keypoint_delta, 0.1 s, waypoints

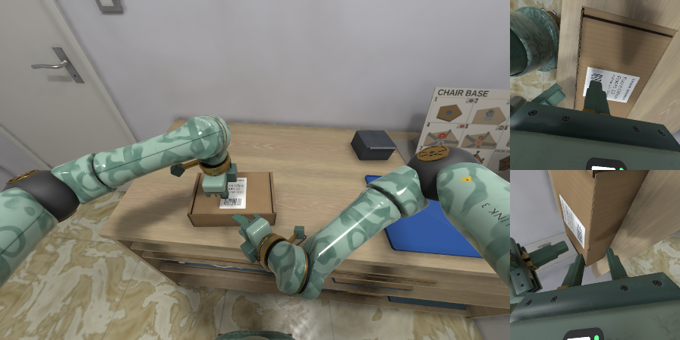R -39 476 231, -56 50 66, 32 87 -38, 40. L -86 440 306, 4 100 4, 3 -5 100, 0. Base. Head 0 48. Camera 565, 0 74 67, 100 0 0

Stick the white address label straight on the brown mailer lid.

R502464483490474513510526491 L403493517535485565533503487 B500499500 E498501
